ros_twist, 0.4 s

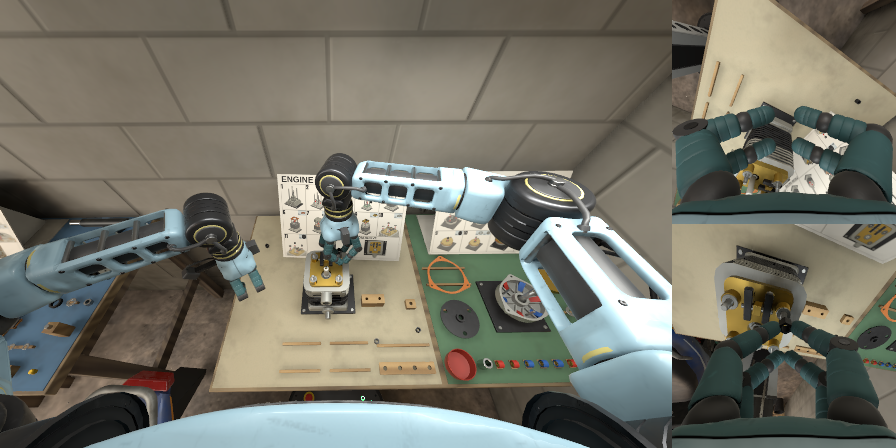R 416 -11 1039, -17 -5 -99, 27 -96 0, 9, tips 19 -11 131, 19 14 132, -19 7 130, -19 -7 130. L 358 206 1026, 0 0 -100, 86 51 0, 16, tips 19 16 109, 19 -16 109, -19 -16 109, -19 16 109. Base. Head 0 52. Camera 130 1 1526, 62 0 -79, 0 -100 0

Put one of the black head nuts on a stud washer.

right_twist: {linear: {x: 0.000, y: 0.000, z: -0.017}, angular: {x: 0.00, y: 0.00, z: 0.00}}
right_gripper: {position: 0.000}
right_thumb: {thumb_x: 0.000, thumb_y: 0.000, thumb_z: 0.000}
right_index: {index_x: 0.000, index_y: 0.000, index_z: 0.000}
right_middle: {middle_x: 0.000, middle_y: 0.000, middle_z: 0.000}
right_ring: {ring_x: 0.000, ring_y: 0.000, ring_z: 0.000}
left_twist: {linear: {x: 0.000, y: 0.000, z: 0.000}, angular: {x: 0.00, y: 0.00, z: 0.00}}
left_gripper: {position: 0.016}
left_thumb: {thumb_x: 0.000, thumb_y: 0.000, thumb_z: 0.000}
left_index: {index_x: 0.000, index_y: 0.000, index_z: 0.000}
left_middle: {middle_x: 0.000, middle_y: 0.000, middle_z: 0.000}
left_ring: {ring_x: 0.000, ring_y: 0.000, ring_z: 0.000}
cmd_vel: {linear: {x: 0.000, y: 0.000}, angular: {z: 0.000}}
head: {pan: 0.00, tilt: 0.00}
